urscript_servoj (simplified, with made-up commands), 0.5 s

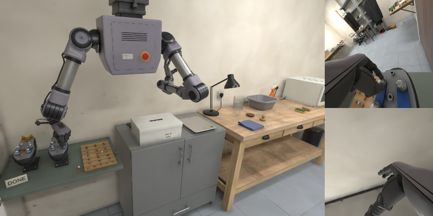R joints -47 18 140 42 64 -153, 236 -422 664, 2 -73 68, 82 40 41, 96, tips 15 -12 123, 26 105 124, 5 106 125, -16 106 122, -40 102 103. L joints -16 26 96 48 -109 -140, 188 385 190, -1 1 -100, 82 58 0, 3, tips 16 -33 124, 21 -57 126, 5 -45 62, -12 -43 55, -28 -40 51. Torso joints 755. Base. Camera -971 302 813, 83 -43 -34, -45 -89 3
right: servoj([-0.8118, 0.3084, 2.4349, 0.7314, 1.1188, -2.6622])
right: rq_move(0)
right: set_thumb([0.015, -0.012, 0.123])
right: set_index([0.026, 0.105, 0.124])
right: set_middle([0.005, 0.106, 0.125])
right: set_ring([-0.016, 0.106, 0.122])
right: set_little([-0.040, 0.102, 0.103])
left: servoj([-0.2715, 0.4514, 1.6689, 0.8379, -1.9039, -2.4462])
left: rq_move(246)
left: set_thumb([0.016, -0.033, 0.124])
left: set_index([0.021, -0.057, 0.126])
left: set_middle([0.005, -0.045, 0.062])
left: set_ring([-0.012, -0.043, 0.055])
left: set_little([-0.028, -0.040, 0.051])
set_torso([0.755])
set_base([0.000, 0.000, 0.0000])

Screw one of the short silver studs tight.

right: servoj([-0.8126, 0.3124, 2.4353, 0.7346, 1.1211, -2.6648])
left: servoj([-0.4775, 0.7328, 1.7892, 1.3267, -1.3827, -1.8487])
left: rq_move(225)
left: set_thumb([0.015, -0.026, 0.124])
left: set_index([0.022, -0.065, 0.126])
left: set_middle([0.005, -0.044, 0.065])
left: set_ring([-0.012, -0.042, 0.058])
left: set_little([-0.028, -0.039, 0.053])
set_base([0.000, 0.000, 0.0001])
